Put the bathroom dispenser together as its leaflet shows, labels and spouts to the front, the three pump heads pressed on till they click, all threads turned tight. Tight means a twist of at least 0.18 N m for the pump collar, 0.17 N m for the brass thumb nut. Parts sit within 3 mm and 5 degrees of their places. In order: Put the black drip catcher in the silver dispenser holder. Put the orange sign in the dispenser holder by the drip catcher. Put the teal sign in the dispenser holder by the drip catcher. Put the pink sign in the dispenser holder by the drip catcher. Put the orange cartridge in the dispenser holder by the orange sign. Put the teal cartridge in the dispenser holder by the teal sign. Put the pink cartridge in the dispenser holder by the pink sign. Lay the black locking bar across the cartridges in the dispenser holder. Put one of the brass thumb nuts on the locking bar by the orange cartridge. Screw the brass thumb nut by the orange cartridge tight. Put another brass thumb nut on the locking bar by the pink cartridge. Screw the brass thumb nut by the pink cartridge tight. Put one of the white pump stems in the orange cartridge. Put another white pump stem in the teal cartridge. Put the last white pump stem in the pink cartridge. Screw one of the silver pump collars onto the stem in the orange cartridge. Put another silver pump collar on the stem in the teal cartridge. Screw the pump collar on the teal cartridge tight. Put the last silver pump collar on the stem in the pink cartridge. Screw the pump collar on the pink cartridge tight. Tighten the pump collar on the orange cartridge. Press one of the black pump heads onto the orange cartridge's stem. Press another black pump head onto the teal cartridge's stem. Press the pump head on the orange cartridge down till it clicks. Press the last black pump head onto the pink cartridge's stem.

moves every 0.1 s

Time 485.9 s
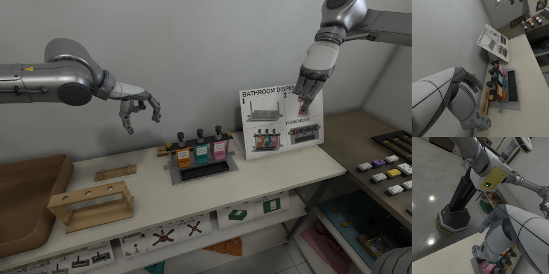C539 R570559362499600505442504419020t514525634i516576635m507547580r489544571e623517310 L449577362502600502437503422070t512492634i526407635m507406635r489457571e373519279 E484539

L450489472499494500500
L450489472499494501500
L450489472498494501500
L450489473499494501500
L451490473499494501500e483496457
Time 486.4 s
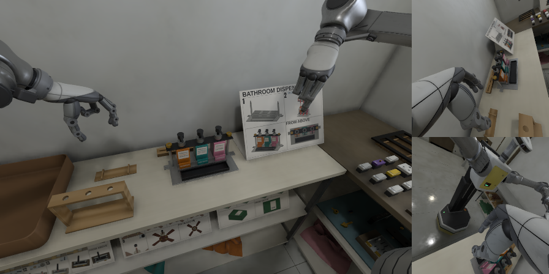C539 R570559363499600505442504419020t514525634i516576635m507547580r489544571e623517311 L423572348502600501446502416070t512492634i526407635m507406635r489457571e358517255 E484539

L450489473499494500500e486496457
L450488472499494500500e488498456
L450489472499494501500
L450490472499494501500
L450490473499494501500
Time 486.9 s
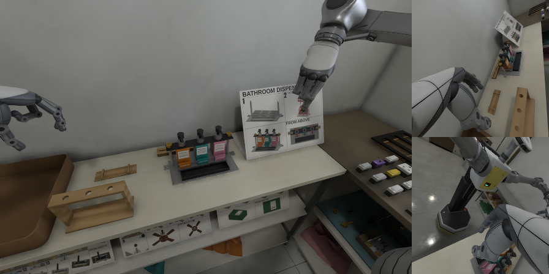C538 R570559363500600505442504419020t514525634i516576635m507547580r489544571e623517311 L400566335501600501455502411070t512492634i526407635m507406635r489457571e352516231 E484539

L450490473499494501500
L450490473499494501500
L451491473499494501500
L456494475499495501500
L463496479499496500500
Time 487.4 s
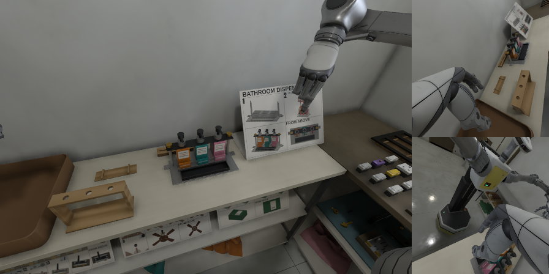C538 R570559363500600505442504419020t514525634i516576635m507547580r489544571e623517311 L372562320500600500466501406070t512492634i526407635m507406635r489457571e352518211 E484539

L473498485499497500500
L482499491500498501500
L491500495
hold
hold
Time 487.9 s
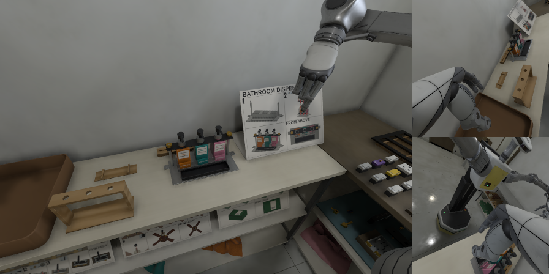C538 R570559363500600505442504419020t514525634i516576635m507547580r489544571e623517311 L365562317500600500468500405070t512492634i526407635m507406635r489457571e352519205 E484539

L501499499500499500500
hold
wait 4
L501499500
hold
hold
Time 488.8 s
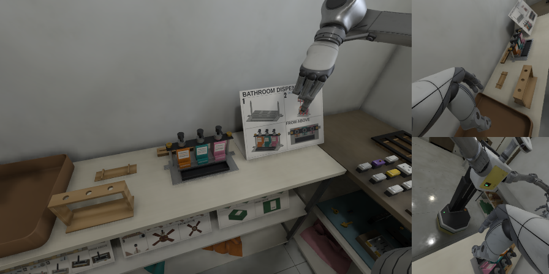C538 R570559363500600505442504419020t514525634i516576635m507547580r489544571e623517311 L366562317500600500469500405070t512492634i526407635m507406635r489457571e352519206 E484539

hold
hold
hold
hold
hold
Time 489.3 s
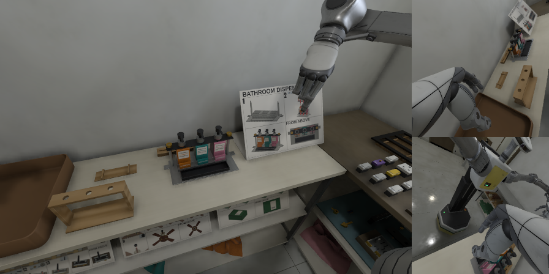C538 R570559363500600505442504419020t514525634i516576635m507547580r489544571e623517311 L366562317500600500469500405070t512492634i526407635m507406635r489457571e352519206 E484539

hold
hold
hold
hold
hold
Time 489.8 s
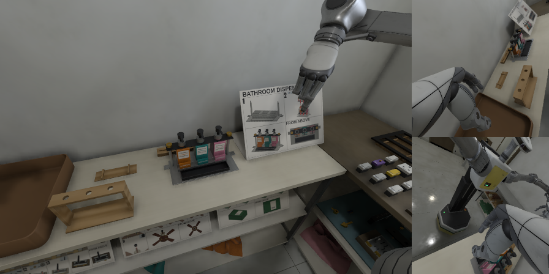C538 R570559363500600505442504419020t514525634i516576635m507547580r489544571e623517311 L366562317500600500469500405070t512492634i526407635m507406635r489457571e352519206 E484539

done
